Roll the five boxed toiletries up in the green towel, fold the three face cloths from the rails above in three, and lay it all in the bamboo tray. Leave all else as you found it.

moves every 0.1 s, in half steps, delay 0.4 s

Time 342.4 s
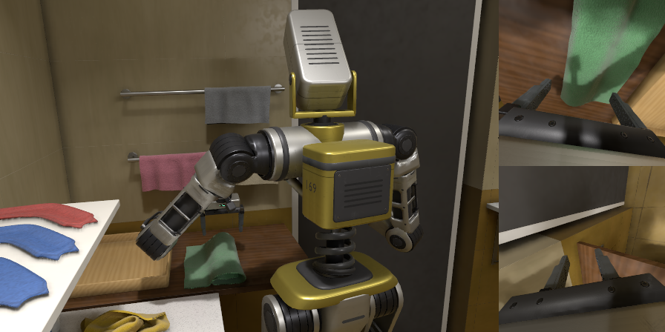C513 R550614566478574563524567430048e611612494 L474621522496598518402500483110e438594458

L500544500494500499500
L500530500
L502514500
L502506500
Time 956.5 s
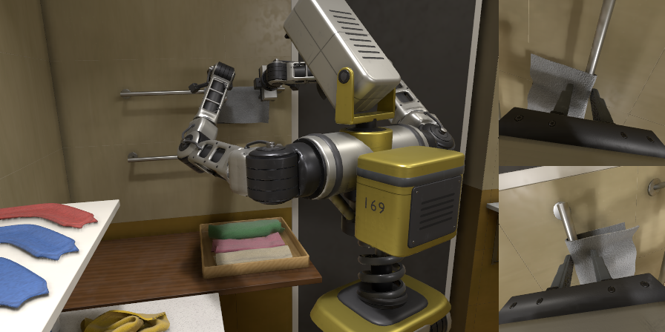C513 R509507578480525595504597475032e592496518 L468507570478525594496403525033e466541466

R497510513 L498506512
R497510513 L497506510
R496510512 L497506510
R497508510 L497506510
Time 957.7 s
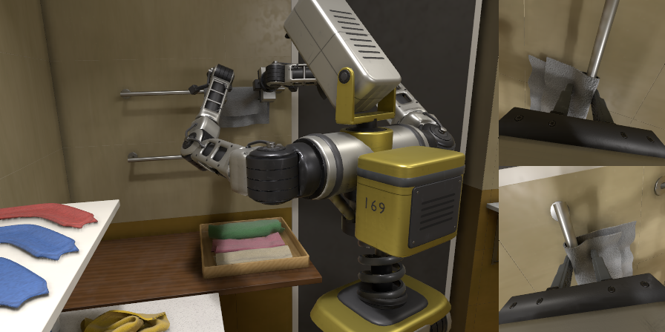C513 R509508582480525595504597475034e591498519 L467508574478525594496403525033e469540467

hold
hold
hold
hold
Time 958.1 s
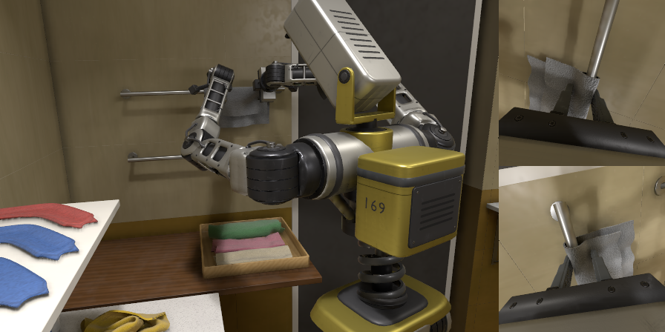C513 R509508583480525595504597475034e591498519 L467508574478525594496403525033e469540467

hold
hold
hold
hold
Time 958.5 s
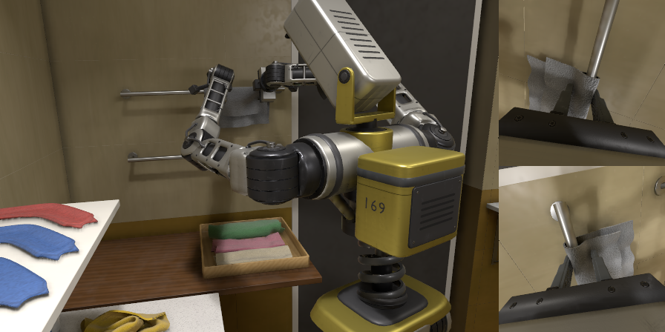C513 R509508583480525595504597475034e591498519 L467508574478525594496403525033e469540467

hold
R499508502498500499497 L499504502498500499497
hold
R499508502497500500497
L499504502499500502497
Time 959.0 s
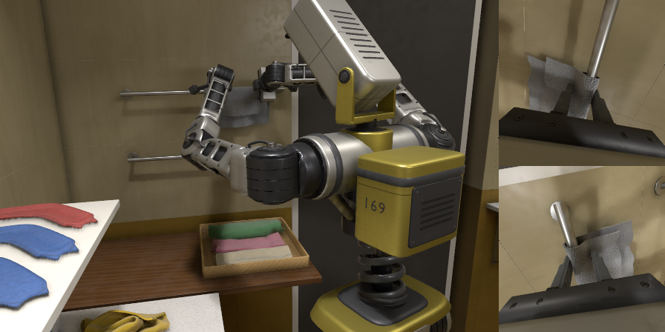C513 R509508583480525595504597475034e591498519 L467508574478525594496403525033e469540467

R499510502498500499497
L499506502498500499497
R499512502498500499497
L499508502498498499497
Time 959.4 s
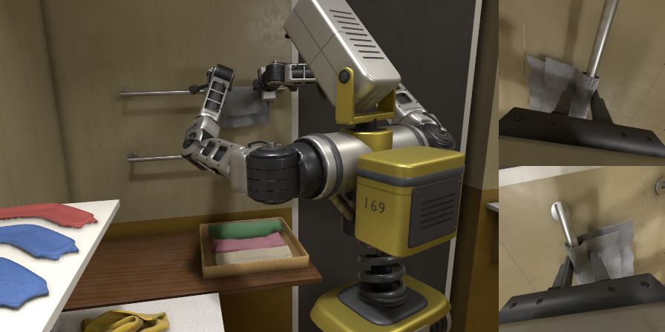C513 R509508583480525595504597475030e591498519 L467508574478525594496403524029e469539467

hold
L499510502497500500497
hold
hold
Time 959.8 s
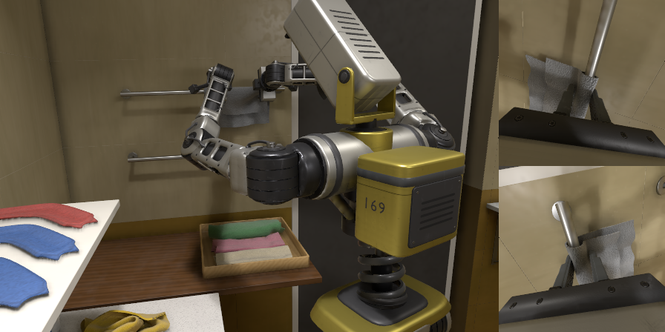C513 R509507583480524595504597476028e591498519 L467507574478524595496403524026e469539467

L499510502496500499497
hold
R499512502 L499512502498500499497
R499510502 L499510502498500499500
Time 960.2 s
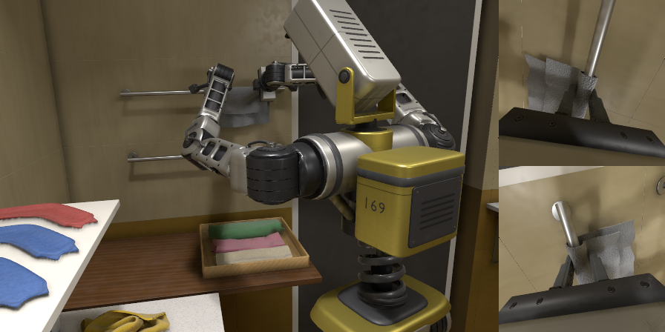C513 R509507583480524595504597476028e591498519 L467507574478524595496403524025e469539467

R499508502 L499508502
R498504503 L500506503
R498502503497500500497 L499504504496500499497
R498502503 L499502504
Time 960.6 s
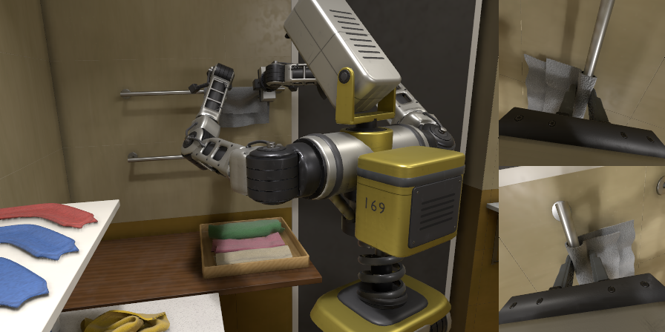C513 R509507583480524595504597476028e591498519 L467507575478524595496403523023e469539467

R499500504498498499497 L499500504498500499497
R499498504 L499498504500500500500
R499496504500500500503 L499494504500500500506
R498494503 L499492504
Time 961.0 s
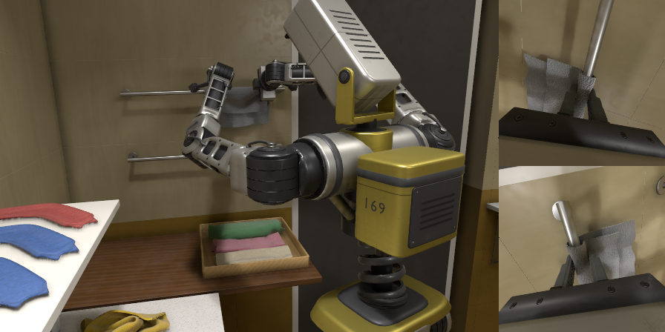C513 R509507583480525595504597475025e590498519 L467507575478525594496403525021e469538468

R499494502 L499492504
R500494497 L501492498
R502496494e502492494
R502496491 L502494494
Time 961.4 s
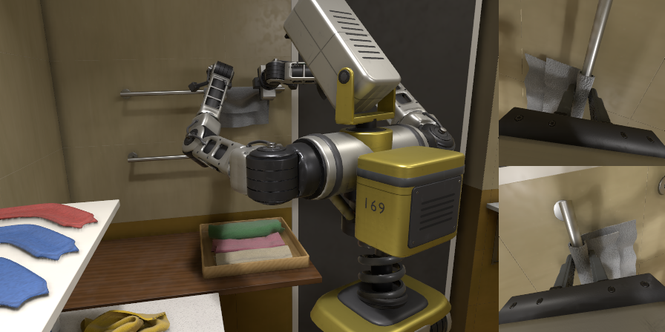C513 R508506584480525595504597475027e590498519 L467506575478526594495403526027e470537468

R503494487500500500500 L502492491
R501494486 L502492491
R503494487 L503492490
hold
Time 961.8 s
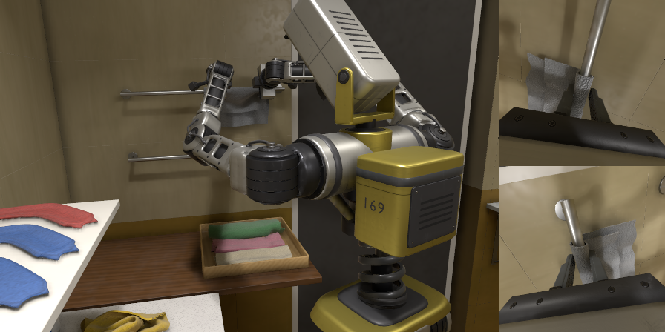C513 R509506583480525595504597475027e591497518 L467506575478526594495404526027e470537468

hold
R501498498500500500497 L501494498502500501497
hold
R501496498502500501497 L501494498
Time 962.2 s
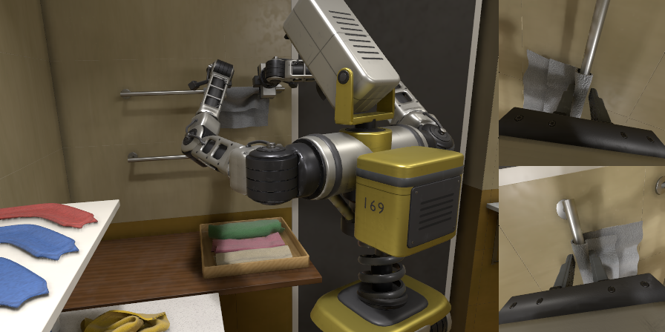C513 R509505581480526594504597475027e591496517 L467505574478526594495404526028e469537468

hold
R501494498502500501497
hold
R503494500502500501497
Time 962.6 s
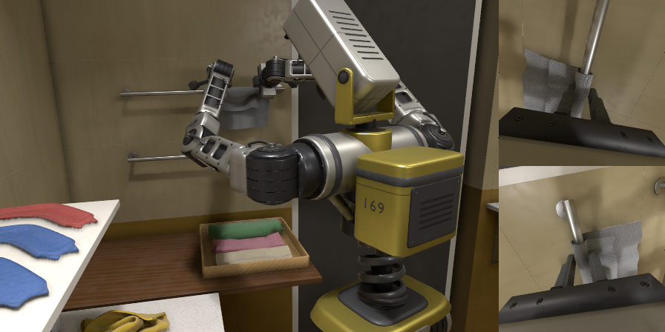C513 R509505581480526594505596474024e591496517 L467506574478526594495404526027e469537467

hold
hold
hold
hold
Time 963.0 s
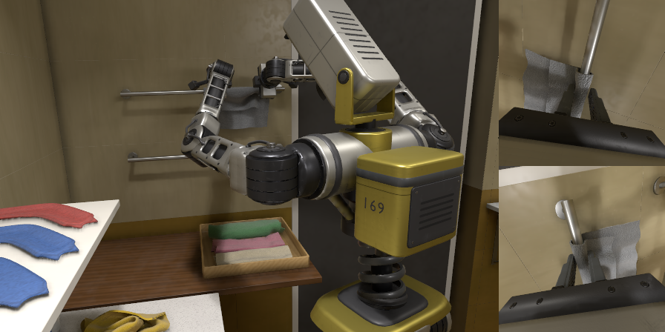C513 R509506581480527594504596474021e591496517 L467506574478526594496404526027e469537467

hold
hold
hold
hold
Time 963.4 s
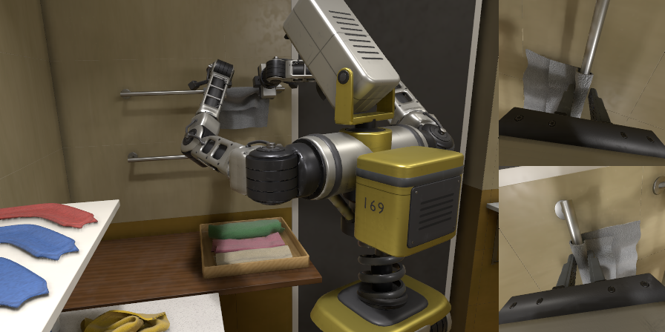C513 R509506581480527594504596474021e591496517 L467506574478526594496404526027e469537467

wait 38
R501494498503500500497
R501496498 L501496498
R501498498 L500498497
R501498498 L501500496503500500497
R502500497 L501502496
R502502497500500500500 L501502496500500500500
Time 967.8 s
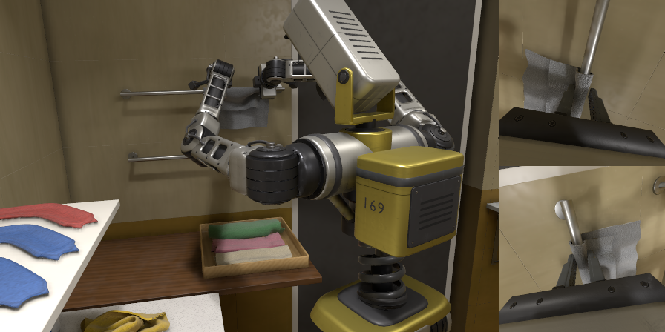C513 R509506581480526594505597474020e591496517 L467506574478526594496404526027e469537467

R502502494 L501502496500500500497
R502502491 L502500494
R503500490 L503498493500500500497
R502500488 L502498491
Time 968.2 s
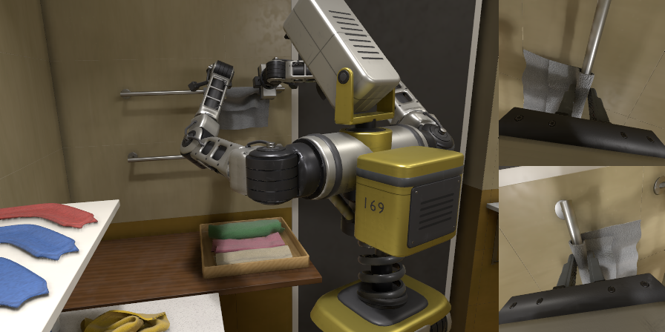C513 R509506581480526594504597475020e591496518 L467506573478525594495403525024e468538467

R502500488 L502496491500500500497
R502500488 L503496490
R501500486 L502496488
R501500486 L502496488
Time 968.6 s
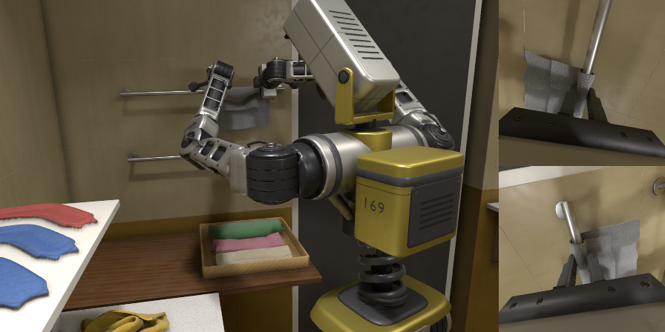C513 R509506580480525595504597475020e592496517 L467506572478525594496403525020e468539467

R500500487 L502496488
R501500493498500499497 L502498491
R501502496 L501500496500500500497
R502500494500500500500 L501500496
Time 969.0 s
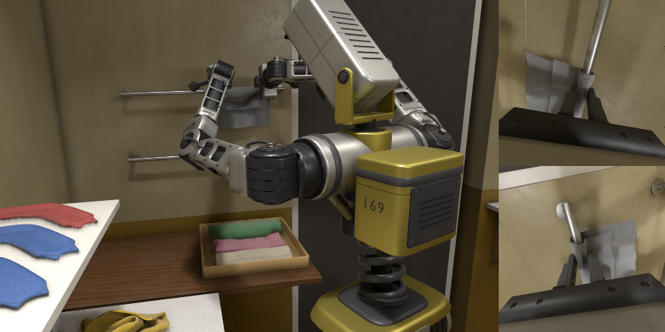C513 R510505578480525595504597475020e592495517 L468506571478525594495403525020e467539466

R502498491500500500497 L501498493500500500497
R502496491 L501498493
R501498493500500500497 L501498493498500499497
R501498493 L501498493
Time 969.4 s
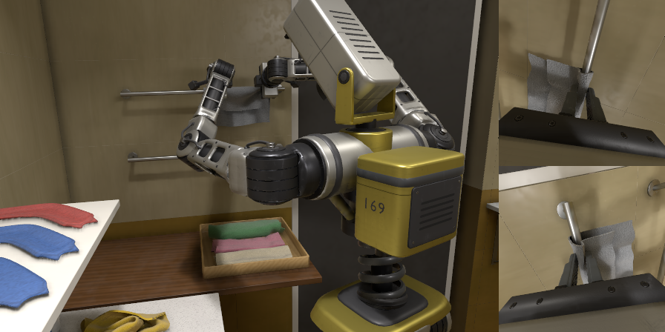C513 R510505576480526594505597474016e593495517 L468505569478525594496403525015e466540466

R501498493500500500497 L501498493500500500497
L502500494
R500498497500500500497
L500500500
